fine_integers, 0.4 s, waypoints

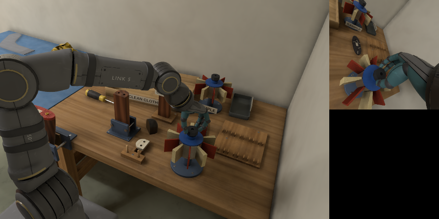R 420 -200 159, -1 0 -100, 73 -68 -1, 31, tips 8 17 104, 23 59 106, 4 61 106. Base. Camera -150 -354 636, 75 32 -58, 44 -90 6
42038,-20011,15908,-28788,-12485,80,3060,786,1685,10423,2311,5914,10555,370,6098,10576,0,0,0

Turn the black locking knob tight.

39544,-19921,22810,-28801,-12481,89,6054,1170,258,10401,1934,7586,10531,364,7560,10569,6,-10,-1
